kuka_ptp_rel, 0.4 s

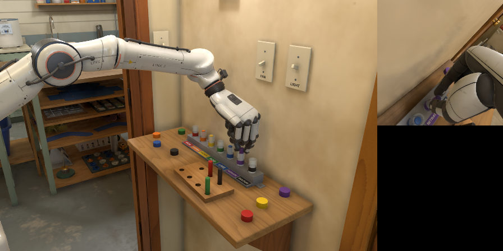R joints 5 55 48 -60 77 65, 854 -185 94, 8 0 -100, 23 -97 2, 1, tips 21 50 177, 23 81 178, 9 63 95, -14 59 84, -31 58 76. Torso joints 483. Camera 161 -786 528, 58 73 -37, 78 -62 -1

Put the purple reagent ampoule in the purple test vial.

PTP_REL {A1 -0.03, A2 0.08, A3 0.08, A4 -0.01, A5 -0.12, A6 0.17}
GRIP(2.1)
SET_thumb({thumb_x -1.2, thumb_y -6.7, thumb_z 1.2})
SET_index({index_x -0.9, index_y 6.3, index_z 1.4})
